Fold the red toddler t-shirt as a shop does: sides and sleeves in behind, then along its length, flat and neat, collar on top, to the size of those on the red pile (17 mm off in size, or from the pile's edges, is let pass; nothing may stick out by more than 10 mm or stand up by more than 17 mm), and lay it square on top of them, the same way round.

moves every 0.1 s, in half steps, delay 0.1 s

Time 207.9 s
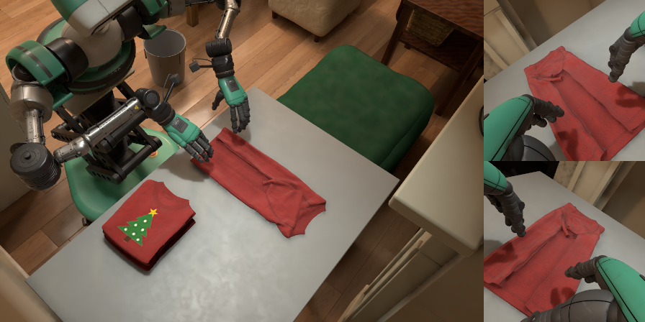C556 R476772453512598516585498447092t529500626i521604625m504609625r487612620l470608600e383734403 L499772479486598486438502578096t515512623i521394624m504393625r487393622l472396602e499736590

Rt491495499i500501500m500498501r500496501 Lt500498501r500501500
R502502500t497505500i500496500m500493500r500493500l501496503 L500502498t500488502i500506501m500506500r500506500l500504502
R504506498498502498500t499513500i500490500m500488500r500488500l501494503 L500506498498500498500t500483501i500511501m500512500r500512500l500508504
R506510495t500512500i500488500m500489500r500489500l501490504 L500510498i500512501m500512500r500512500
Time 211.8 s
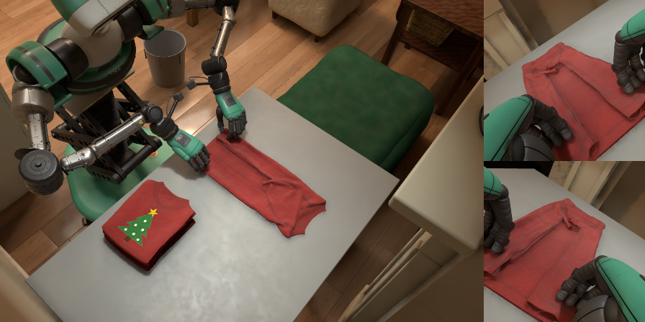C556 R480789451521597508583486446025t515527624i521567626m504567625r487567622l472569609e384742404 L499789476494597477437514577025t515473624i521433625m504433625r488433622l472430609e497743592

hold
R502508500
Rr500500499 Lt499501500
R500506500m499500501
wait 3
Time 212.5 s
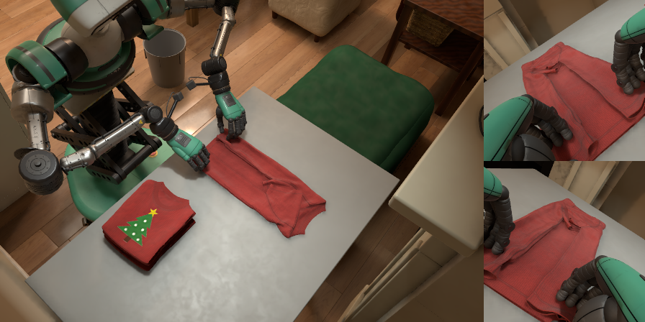C556 R480789451521597508583486446024t515527624i521567626m504567626r487568621l472569609e384742404 L499789477494597477437514577024t515473624i521433625m504433625r488433622l472430609e497743592

R502506500t500503500i500495500m500496500r500498500l500497500 Lt499499501i500504500m500504500r500503500l500503500
R504506498t500505500i500494500m500494500r500496501l500495500 L504506496t500497501i500505500m500505500r500505500l500505500
R506506495i500493500l500495500 L506506495t500496500i500506500m500505500r500505500l500505500
R506506495t500504500i500493500m500494500r500496500l500495500 L505506493t500495500i500506500m500505500r500505500l500505500
R506506495t500504500i500493500m500495500r500494500l500495500 L505506493t499495500i500506500m500505500r500505500l500505500
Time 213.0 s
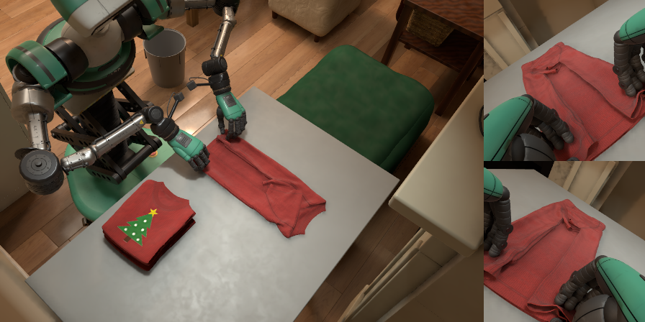C556 R481789450521597508583486446013t515531624i521559626m504561625r487564622l472564609e384742404 L500789476494597477437514577014t516469624i521440626m504439626r488438622l472436609e498743591

R506508495t500505500i500493499m500495500r500494500l500495500 L505504493i500506500m500506500r500505500l500505500
R504508496t500505500i500493499m500495500r500495500l500495500 L506504495t499496500i500506500m500506500r500505500l500506500
R504506496t500505500i500494499m500495500r500494500l500494500 L506506495t499495500i500506500m500506500r500505500l500506500
R504506496t500506499i500495499m500501500r500494500l500494500 L506506495t499495500i500507499m500506499r500505500l501506500
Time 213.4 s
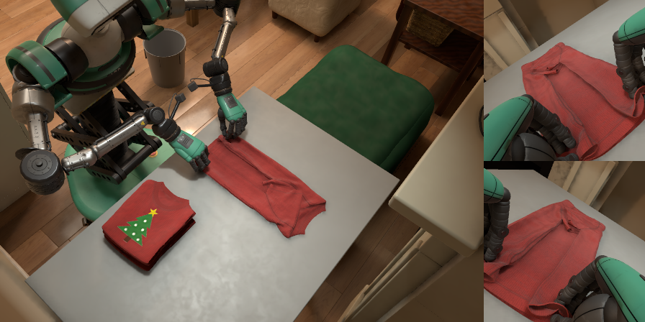C556 R482789450522597508583486446003t515535625i521552626m504555625r487557622l472557609e384742404 L501789475494597477437514577003t516464625i521447626m504445626r488445622l472443609e498743590

Rt500507499i500495498r500494500l501494500 Lt499494499i500507498m500506499r500505500l501506500
Rt500510497m500499500r500493500l501495500 L504506498t499493499m500506499r500505500l501506500
Rt502523491i499488495m500494499 Lt500496499i500502499m500501500r500505500
R502508498t504534483i498481491m501491497 Lt501482494i499509497m501504498
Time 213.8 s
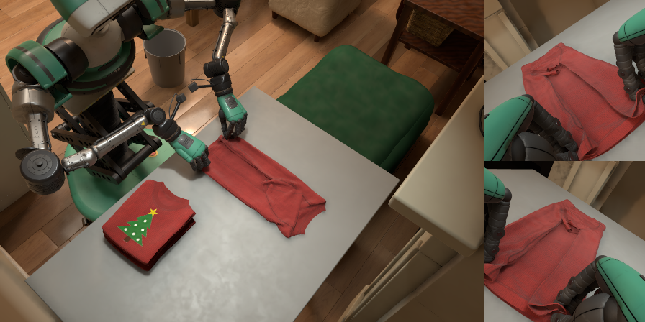C556 R482789449521597508583486446001t516538625i521552626m504555625r487549622l473550610e384742404 L501789474494597477437514577000t515463625i521450625m503450626r487451622l473450610e498743590

Rt504536481i498479490m501490496 Lt503469486i498517493m501507496
R500508498l500499500 Lt505462479i497521489m501510494
Ri498478490 L500506500t505465481
Li498519490
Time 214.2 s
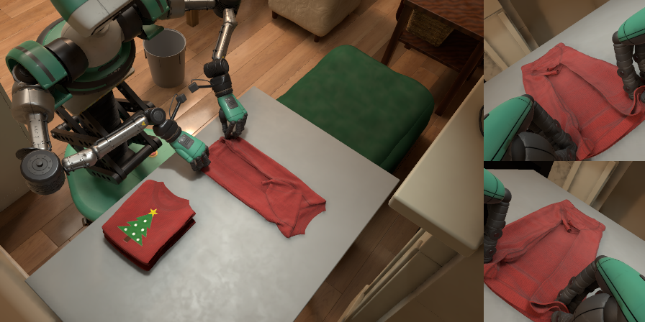C556 R482789449522597508583486446000t515539624i521553626m504553624r487547622l473549610e385742404 L501789474494597477437514577000t514457624i521452625m503449625r488453622l473451609e498744590

hold
Rr500499500 L502506500
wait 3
R502498496 L504496498
R503488494502502500500 L508486495
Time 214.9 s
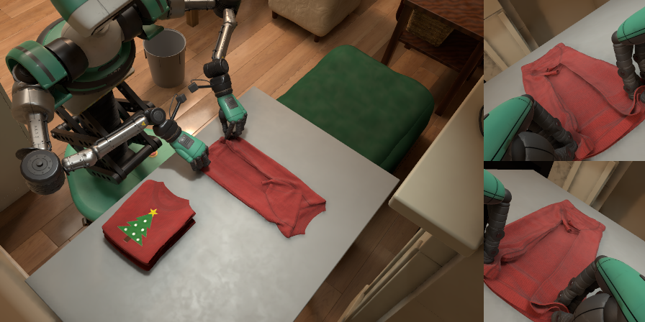C556 R482789449521597508583486446000t515539624i521553626m504553624r487547622l473549609e385742404 L501789474494597477437514577000t514456623i522451625m502448626r488453622l473451609e498744589

R509478489502502500500t504536481 L511478493500498502500t505468482
R511472489i498477489 L513472491
R515470486 L515470486
R516472484 L518472484
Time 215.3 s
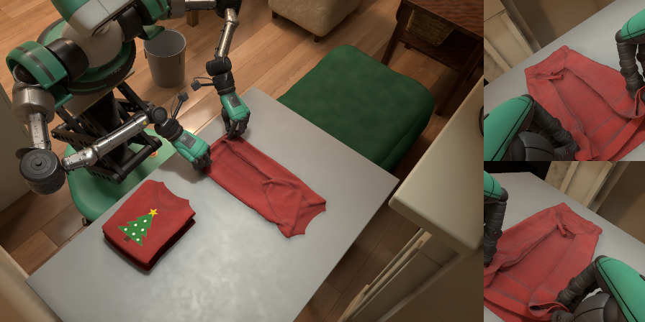C556 R484784447521597509583487445000t516539624i522553626m504553624r487546622l473549609e385740404 L504784472493597477437513576000t514455623i522450625m502448626r488453622l473451609e499742588

R520472482t504535481 L522474482
R522472482 L524472479
R522474482 L522472480
R522474482e508482501 L522472482
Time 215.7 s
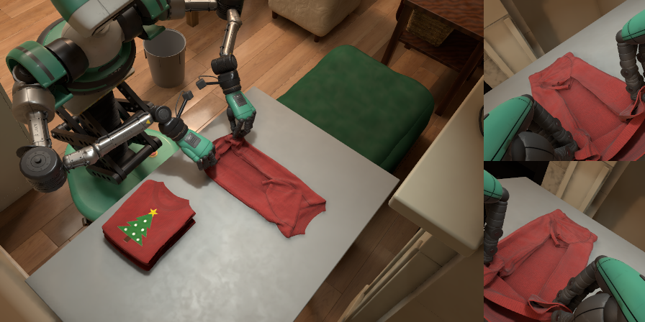C556 R489779443521597509583487445000t516539624i522553626m504553624r487546622l473549609e386738404 L508779468493597478437513576000t514455623i522450625m502448626r488453622l473451609e501741584

R520476482 L520476484
R518478484 L518478484
R515482486 L516482484
R515482486 L515482486
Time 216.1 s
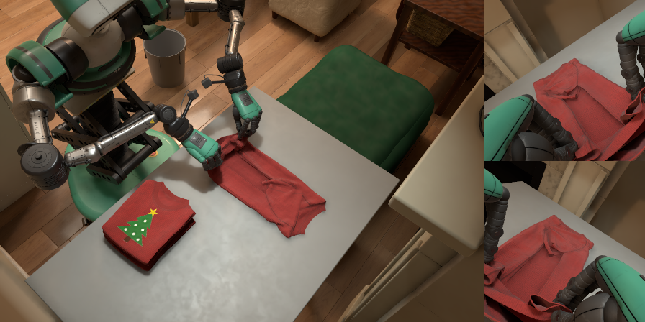C556 R493774440521597509583487445000t516539624i522553626m504553624r487546622l473549609e388736405 L512774465493597478437513576000t514455623i522450625m502448626r488453622l473451609e502740580

hold
hold
L500500500
hold
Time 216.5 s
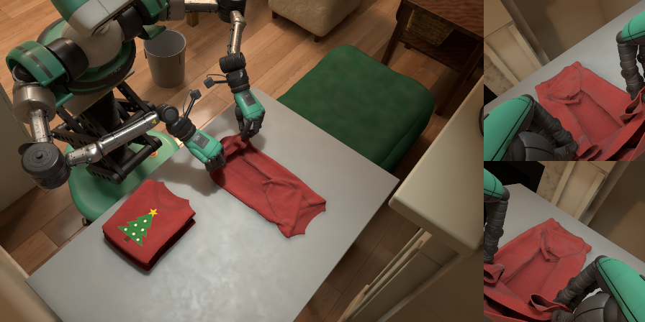C556 R494773439521597509582487445000t516539624i522553626m504553624r487546622l473549609e388735405 L514773464494597477437513576000t514455623i522450625m502448626r488453622l473451609e502740579

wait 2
R500498500
hold
R504494496 L504494498
R509486491 L509484493
R515476486 L517476488
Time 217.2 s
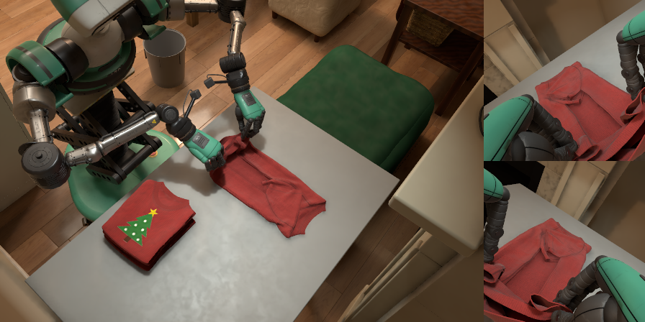C556 R494772438521597509583487445000t516539624i522553626m504553624r487546622l473549609e389735405 L514772463494597477437514576000t514455623i522450625m502448626r488453622l473451609e502739578

R518470482 L521472486
R520470480 L522468482e506482477
R522468478 L524466479502502498500
R524466477 L526464479
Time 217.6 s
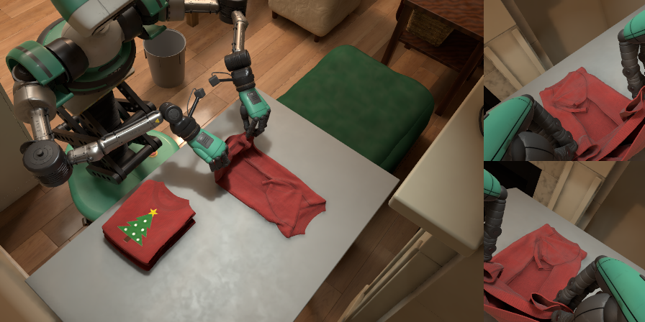C556 R498767434521597509583487445000t516539624i522553626m504553624r487546622l473549609e391732406 L518766460494597478437513576000t514455623i522450625m502448626r488453622l473451609e503737573

R528462477498498498500 L528464479
R529462475 L530464477
R529462475e519478508 L531462473
R529466475 L529464473
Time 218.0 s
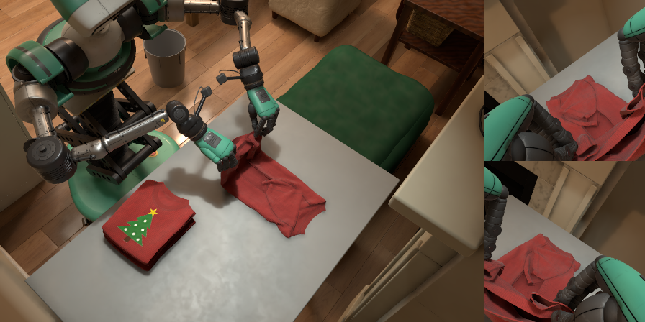C556 R504759430522597508583486446000t516539624i522553626m504553624r487546622l473549609e394729407 L524759455494597478437513577000t514455623i522450625m502448626r488453622l473451609e504734567

R529468475 L529470473
R528474477 L527474475
R526478477 L528480477
R526484477 L526482477
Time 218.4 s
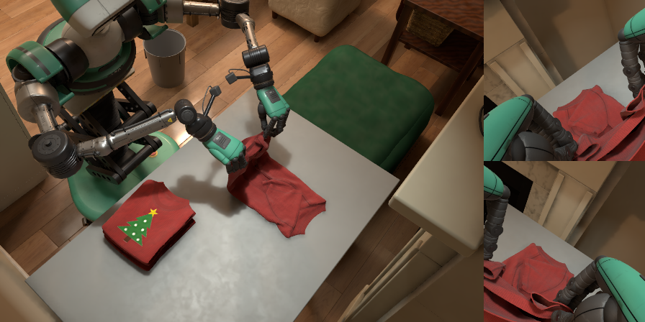C556 R510753424522597508583486446000t516539624i522553626m504553624r487546622l473549609e399727409 L530753450494598479437513577000t514455623i522450625m502448626r488453622l473451609e504732560

R526486477 L526486477
R518490484 L520490482
R509494493
hold
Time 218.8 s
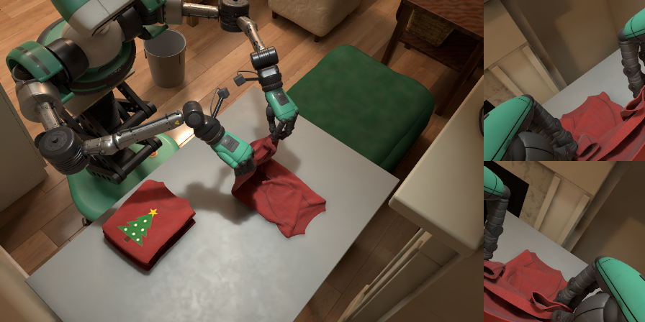C556 R514751420522597508583486446000t516539624i522553626m504553624r487546622l473549609e402726411 L535751446494598479438513577000t514455623i522450625m502448626r488453622l473451609e504731555

hold
hold
hold
hold
hold
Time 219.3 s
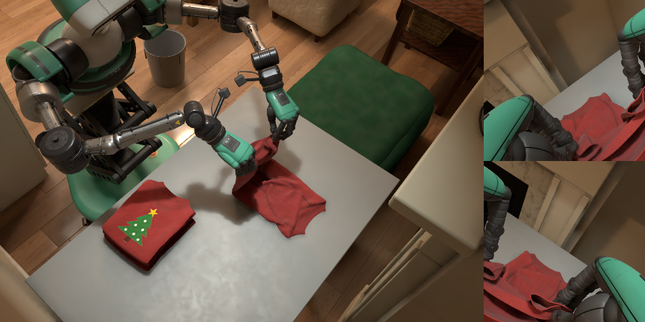C556 R514751421522597508583486446000t516539624i522553626m504553624r487546622l473549609e402726411 L535751446495597478437514577000t514455623i522450625m502448626r488453622l473451609e504731555

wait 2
R498500500 L498500502
R496500502 L496500502 B502500500
R492498505 L492498505 B504500500
R491498507 L491498507 B506500500
R489500507 L491500507 B507500500
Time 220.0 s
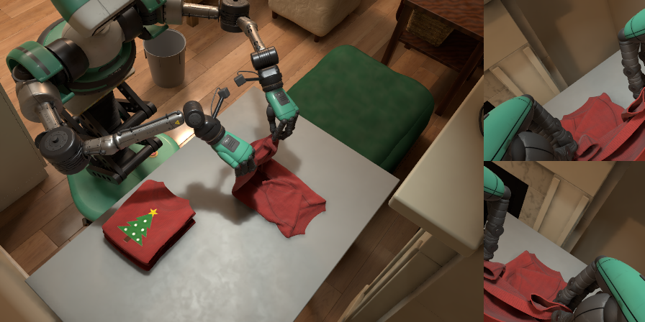C556 R514751420522597508583486446000t516539624i522553626m504553624r487546622l473549609e402726410 L535751446495597478437514577000t514455623i522450625m502448626r488453622l473451609e505731555

R487500511 L487500509e500494516 B508500500
R483500514 L483500512 B510500500
R481498514 L482498516 B511500500
R479500514 L480500516500500502500 B512500500
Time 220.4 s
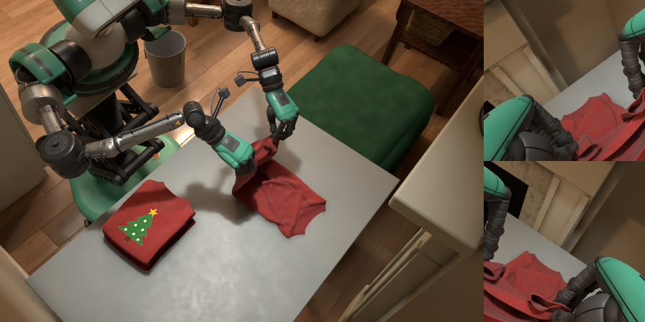C556 R514751421522597508583485446000t516539624i522553626m504553624r487546622l473549609e402726406 L535751446495597478437514577000t514455623i522450625m502448626r488453622l473451609e508731556

R480500516502500502500 L480500516 B513500500
R476498519 L476498517 B515500500
R474500519 L474498519 B516500500
R474500519e483494492 L474500519 B516500499
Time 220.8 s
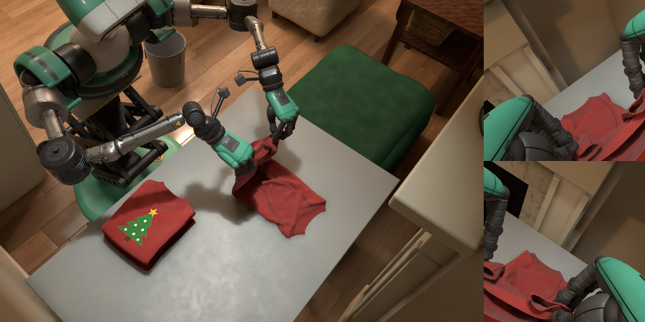C556 R514751421522597509583486446000t516539624i522553626m504553624r487546622l473549609e404727401 L535751446494597478437513577000t514455623i522450625m502448626r488453622l473451609e513731557

R474500521 L474500521 B517500499
R472498523 L472498521 B517500500
R470498521 L472496521 B518500500
R470500521 L472500521 B518500500
